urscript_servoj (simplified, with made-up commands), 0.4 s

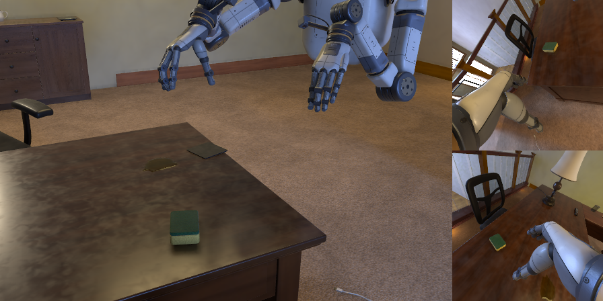R joints 46 38 -31 100 31 -82 63, 569 -206 1021, 21 28 -94, 89 -45 6, 94, tips 15 -8 124, 21 101 126, 4 102 125, -13 102 122, -28 101 104. L joints 19 4 -34 131 -7 -114 31, 383 51 968, 0 0 -100, -100 0 0, 96, tips 15 12 123, 21 -106 124, 4 -106 125, -13 -107 122, -28 -104 102. Torso joints 614. Camera 1427 349 1286, -81 -44 -40, -47 88 0
right: servoj([0.8032, 0.6701, -0.5324, 1.7400, 0.5490, -1.4364, 1.0914])
right: rq_move(4)
right: set_thumb([0.015, -0.008, 0.124])
right: set_index([0.021, 0.101, 0.126])
right: set_middle([0.004, 0.102, 0.125])
right: set_ring([-0.013, 0.102, 0.122])
right: set_little([-0.028, 0.101, 0.104])
left: servoj([0.3399, 0.0710, -0.5903, 2.2949, -0.1223, -1.9977, 0.5333])
left: rq_move(0)
left: set_thumb([0.015, 0.012, 0.123])
left: set_index([0.021, -0.106, 0.124])
left: set_middle([0.004, -0.106, 0.125])
left: set_ring([-0.013, -0.107, 0.122])
left: set_little([-0.028, -0.104, 0.102])
set_torso([0.614])

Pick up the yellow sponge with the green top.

right: servoj([1.0192, 0.3881, -0.6177, 1.3494, 0.3435, -1.3374, 1.2087])
left: servoj([0.3538, 0.1646, -0.5600, 2.3280, -0.0220, -1.9945, 0.5717])
